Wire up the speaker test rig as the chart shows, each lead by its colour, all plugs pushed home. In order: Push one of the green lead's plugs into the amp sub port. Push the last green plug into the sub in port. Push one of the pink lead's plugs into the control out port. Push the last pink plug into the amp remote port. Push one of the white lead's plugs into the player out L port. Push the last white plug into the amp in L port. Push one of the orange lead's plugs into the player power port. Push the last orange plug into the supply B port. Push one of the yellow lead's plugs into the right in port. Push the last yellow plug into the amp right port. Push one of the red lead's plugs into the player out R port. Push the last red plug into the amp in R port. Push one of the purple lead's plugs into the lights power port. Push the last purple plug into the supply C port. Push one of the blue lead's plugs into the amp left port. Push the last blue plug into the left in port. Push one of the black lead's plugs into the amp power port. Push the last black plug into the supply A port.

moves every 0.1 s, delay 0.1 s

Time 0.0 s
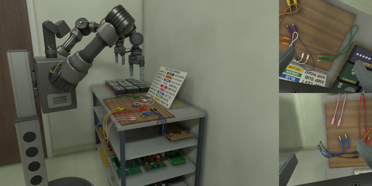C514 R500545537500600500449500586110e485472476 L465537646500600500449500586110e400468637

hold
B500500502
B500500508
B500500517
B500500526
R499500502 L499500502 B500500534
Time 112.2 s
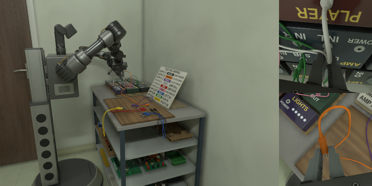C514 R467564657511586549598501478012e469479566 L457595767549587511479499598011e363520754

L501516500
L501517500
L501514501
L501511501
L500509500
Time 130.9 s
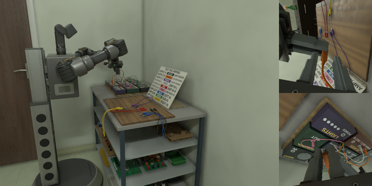C514 R456564685511586550403500522012e470504594 L453559692532543416511587549028e362523755

R500500500502500499500 L506503493
R500501500503500499500 L511506486
R501501499503500500500 L511506487
L507503492
L502501497
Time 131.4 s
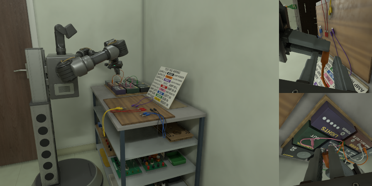C514 R456564685512584552403500522012e471505593 L457561689532543416511587549028e366523754

hold
hold
L500500500500500500491
R500500500
hold
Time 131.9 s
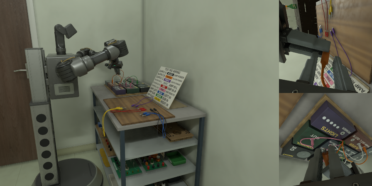C514 R456564685512584553403500522012e471505593 L457561688532543416511587549028e367524754

hold
L500500500500500500481
hold
hold
hold
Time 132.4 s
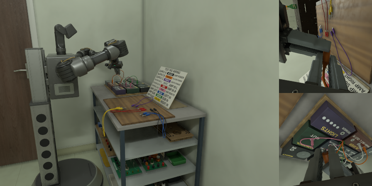C514 R456564685512584552402499522012e471506593 L457561688532543416511587549012e367524754

hold
hold
R500499499500500499516
hold
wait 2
R500500500 L500499499
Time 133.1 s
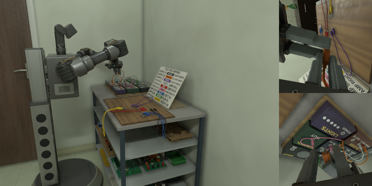C514 R456564685512584552403500522028e471505593 L457561688532543416511587549012e367524754

hold
R499494495 L501496507
R497482487500499500500 L503490520502500499500
R498484472497491497500e505481477 L501490537508501497500e494482498
R501502456491478492500e509480466 L495497553517503494500e490471496
R505521444487468488497e514489462 L489504564524504491500e487466494
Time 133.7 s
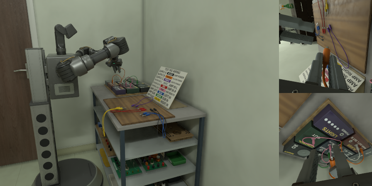C514 R455559677511585551401504513028e472501588 L457558699533548419514582555012e366521754

R507528442486464487500e516498463 L487507568528504490500e488468494
R507531442486463487500e515502466 L487508570529504490500e491476494
R507531441485463487500 L487508572530504491500e493486497
R507531441485462488500 L486508572529504491500e493494499
R508530441486462490500 L486507571529505491500e491499501
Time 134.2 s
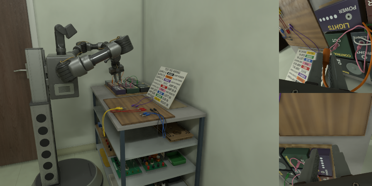C514 R460574647505594534418523448025e480499570 L450562735539576448530543585012e359508752

R507531442487461493497 L487507571528501492500e488502502
R507530442488461495497 L488505571525494494500
R507530441488460496500 L487504572519484496500
R507529442488461497500 L487504570511472499500
R508530441488460497500 L487505568506463500500
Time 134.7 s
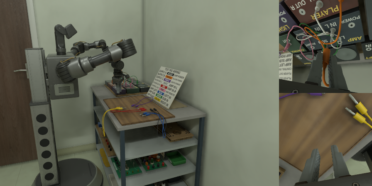C514 R465590617500599515475514404022e486504553 L441564772549586486521504598012e352509753

R508530441488460497500 L488506564503459500500
R507522454491469498500e502506483 L489511554502459500500e497505502
R503510477495484499500 L490519543501458500500e501507502
L492532530501458500500
R500500501 L494544518501458500500
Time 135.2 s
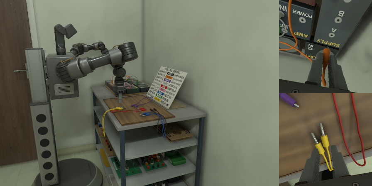C514 R468600595500600500525500403022e488508543 L435571799544586525450501587012e350513754

R500500501500500500500 L496549509501464500500
L499549503501475500500
L499538500500486500500
L498520500500494500500
L499505500
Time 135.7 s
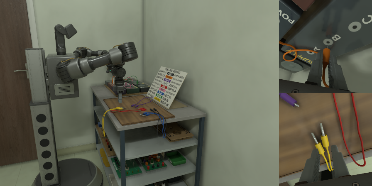C514 R468601595500600500526500403022e488508543 L433593803527586542416500555012e357521755

hold
L500499499500500500500
hold
R501502500 L500500500
R506512501 L500502499
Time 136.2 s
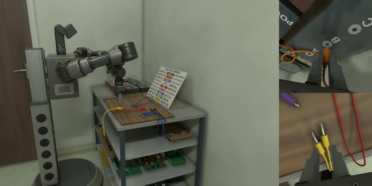C514 R468600596500600500525500403022e488508543 L433594803527586543416500554012e357522755

R511523501500500500497 L501503499
R511526501 L501506499
R507523500 L501508499
R503518500 L500513500500500499500
R501514501 L500517500499500499500
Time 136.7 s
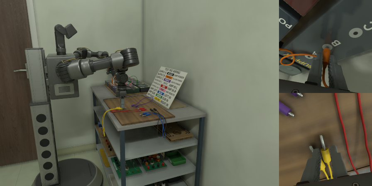C514 R472611596499600500526500403019e490516544 L433596802527586543416499554012e357523756

R501509501 L500516500
hold
hold
hold
hold
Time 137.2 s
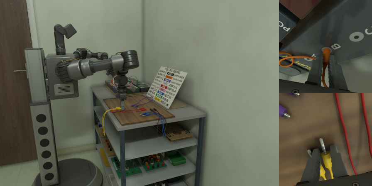C514 R472614596500600500526500403019e491520544 L433597802528585544416500554012e357524756

R501500501500500500481
hold
hold
R501500502
L500510500
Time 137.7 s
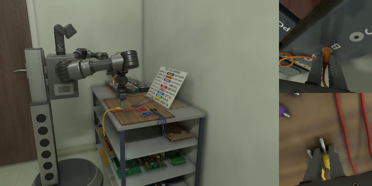C514 R472614596500600500526500403014e491520544 L433597802528585544416500554012e357524756

L500504500
L500499500
L501498500
L501497499
hold
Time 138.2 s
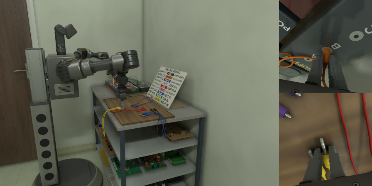C514 R472614596500600500525500403014e491520544 L433597803527587542416500554012e357524756

hold
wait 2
L500497499501500499510
L500497499501500499509
L500498499500500500500
L499501500
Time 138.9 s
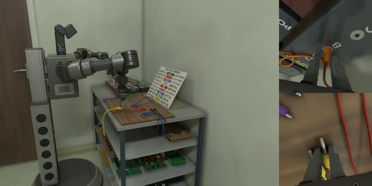C514 R472614596500600500526500403014e491520544 L433597802528586543416501554022e357524756

R500490501500501500500 L496493496
R500470502500502500500 L490478487
R498455509503510500500 L485463480
R496451522507524502500e491468497 L483455477
R497454534509537503500 L484449476500500500505
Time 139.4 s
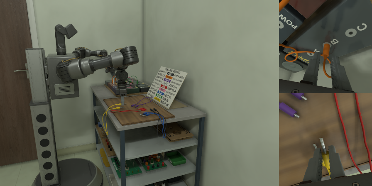C514 R472604598500600502519502402014e489512543 L430589798528586542416501554021e352521756

R499456542511544504500 L487442476499501500500e488475495
R498458544512546505500 L492445467496504499507e488467492
R498458544513548505500 L501454452490509497500e490471492
R496462545513548506500 L510470438486514496500
R495469549514547507500 L518486432482518495500
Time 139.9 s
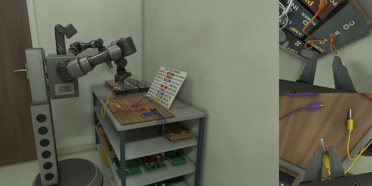C514 R470580618501598521446518418014e485500546 L426562781533587535420507559028e344509753

R493479554514546510500 L523496430480520494500
R491487558515545513500e496501535 L524499429479521493500
R494486558516544515500 L524497427479522493500
R502479555517544516500 L522495426479522493500e507504501
R506481541514534513500 L522495426479522493500e510504501
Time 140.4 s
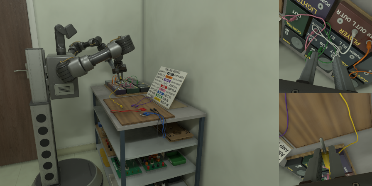C514 R466569647508591540401513490014e482499562 L438557745549587492446537576028e345511753

R505490520508517507500 L521495426479522493500
R502498504503505502500 L521495427479521492500
R501500499 L520494428480521492500
L520493427479522492500e530512500
L519493428479522493500e536512498
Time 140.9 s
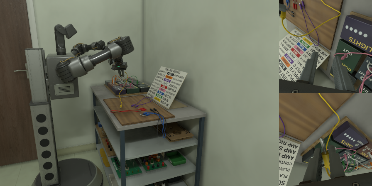C514 R467564657511587549403499523014e481500567 L450555708548569446482568571028e353514754

L518497431481519494500e540514496
L518502435484516494500e542516494
L517508441489510496500
L516516448494505498500
L512516461
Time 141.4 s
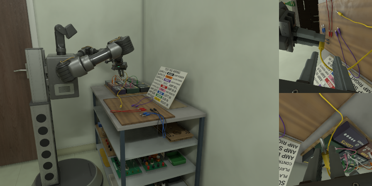C514 R467564657511587549403500522014e481500567 L461555674533545417509586551028e374520752

L506509480
hold
hold
hold
hold
